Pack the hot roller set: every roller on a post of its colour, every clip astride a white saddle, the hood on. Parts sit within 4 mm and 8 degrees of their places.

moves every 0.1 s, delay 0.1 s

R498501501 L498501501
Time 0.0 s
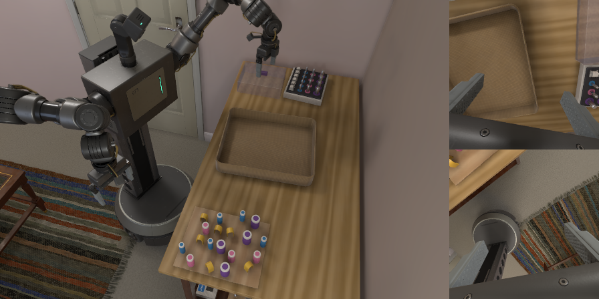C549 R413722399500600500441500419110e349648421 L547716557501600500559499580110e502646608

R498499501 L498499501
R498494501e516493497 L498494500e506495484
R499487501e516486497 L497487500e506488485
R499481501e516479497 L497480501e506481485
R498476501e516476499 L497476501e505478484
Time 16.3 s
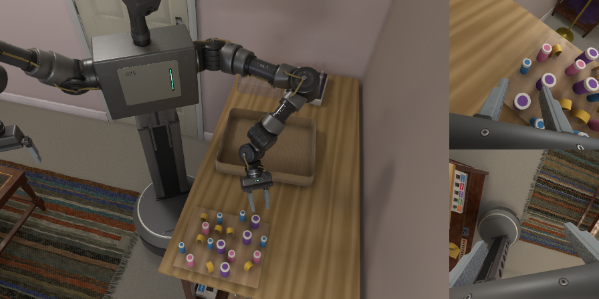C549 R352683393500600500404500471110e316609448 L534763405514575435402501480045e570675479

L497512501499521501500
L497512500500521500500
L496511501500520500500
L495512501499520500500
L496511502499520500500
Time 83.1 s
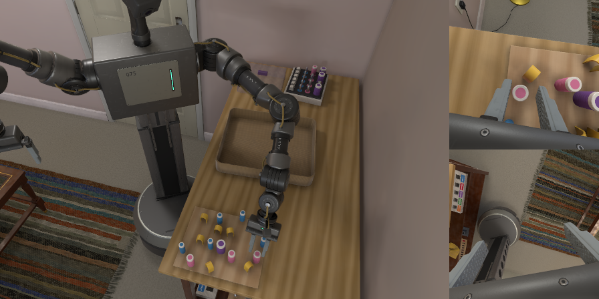C549 R352683393500600500404500471110e317609448 L529776370481587454407500537036e552687458

hold
hold
hold
L501499503
hold
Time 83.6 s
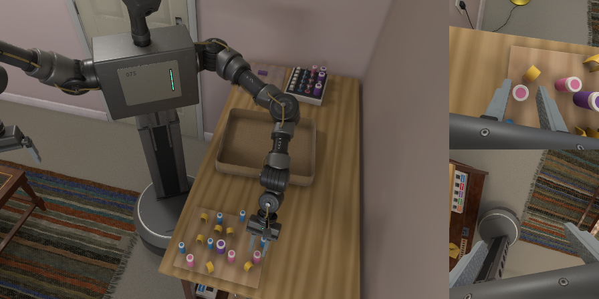C549 R352683393500600500404500471110e317609448 L529776370481587454407500537036e552687458

hold
hold
hold
L499505501500500500503
L499511501
L499518502
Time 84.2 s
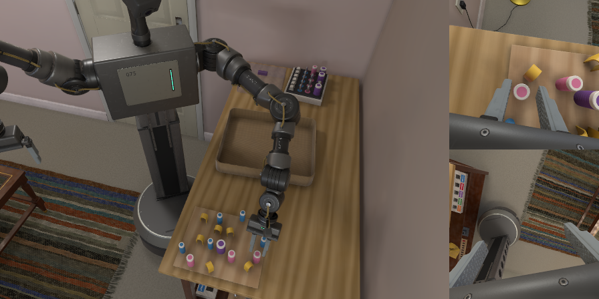C549 R352683393500600500404500471110e317609448 L530777370481587454407500536036e552687458

L499522502
L500520501
L500513501
L499506501
hold
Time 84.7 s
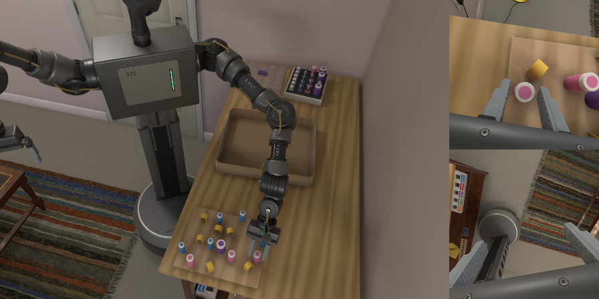C549 R352683393500600500404500471110e317609448 L530786370481587454407499536039e550693457

hold
hold
L500499501500500500482
hold
hold
hold
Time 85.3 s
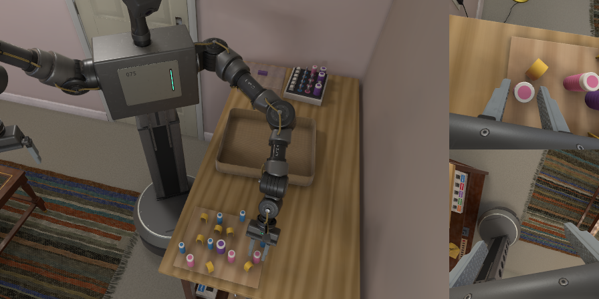C549 R352683393500600500404500471110e317609448 L530786370481587454407499537039e550694457

hold
hold
L499499501500499500493
L500493502500498500504
L500485503500497499500
L503471506499495499500
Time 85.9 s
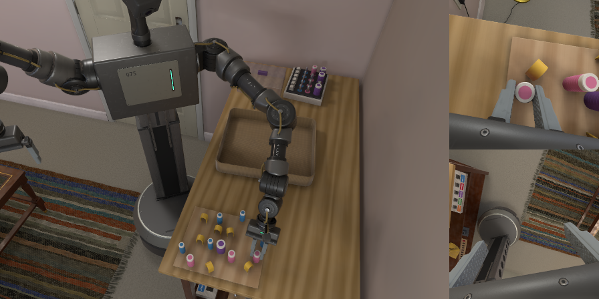C549 R352683393500600500404500471110e317609448 L530784370482587453406499535026e550693458

L506459511500493500500
L512454520500492500500
Re503499497 L516456529500491500500e526469524
L520464537500491500500
L523472542501491501500
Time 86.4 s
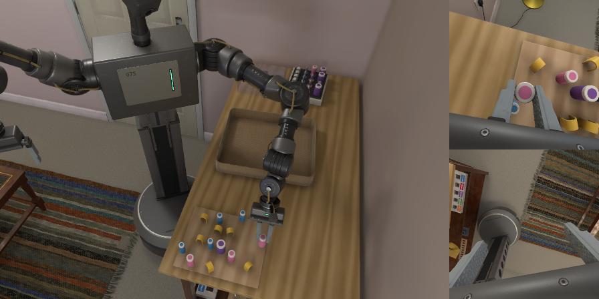C549 R352683393500600500404500471110e317609448 L535765379489586451402501522026e560681466

L525484546501491501500
L527492549500490500500
L528499552500490500500
L528500552500490500500
L528500553501490500500
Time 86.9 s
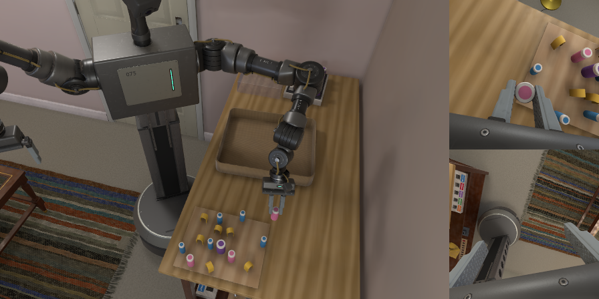C549 R352683393500600500404500471110e317608448 L548759402497586450400500506026e575675487

L528500554501490500500e517498547
L527500553500490500500
L528500554500490500500
L527501554500490500500
L527500555500490500500
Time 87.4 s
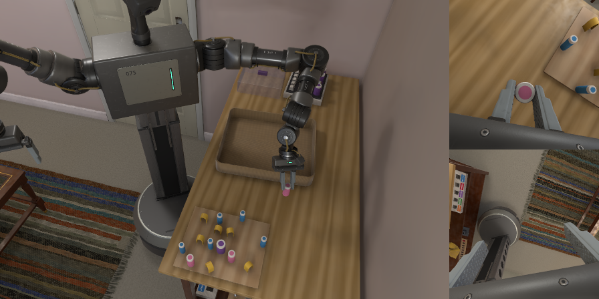C549 R352683393500600500404500471110e317608448 L562759429506587450401500488026e583675513

L526500555500490500500
L526500555500490500500
L525500554500490500500
L524500555501490500500
L524500556501490500500
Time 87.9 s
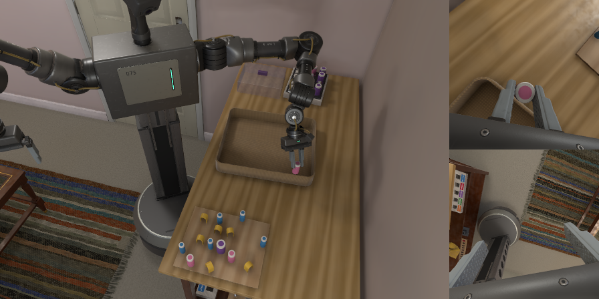C549 R352683393500600500404500471110e317608448 L576759456514586452404500471026e584678544

L523500556500489500500e482511556
L523501556500489499500
L522500556500490500500
L521500556500490500500
L521500556500490500500e471508546
